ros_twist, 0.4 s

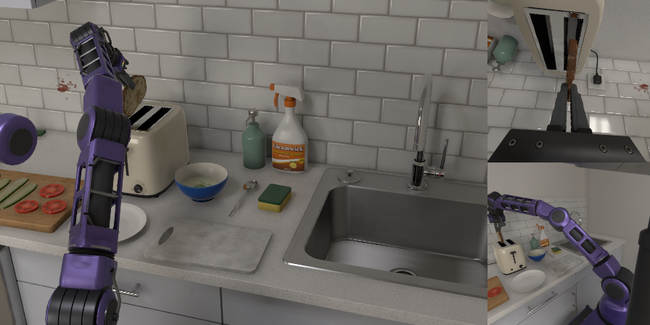R 727 260 1203, 70 -1 -72, 1 100 0, 5. Camera -737 -588 1792, 84 30 -45, 32 -95 -3

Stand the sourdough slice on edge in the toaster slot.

twist: {linear: {x: 0.004, y: 0.000, z: -0.113}, angular: {x: 0.00, y: 0.27, z: 0.00}}
gripper: {position: 0.007}
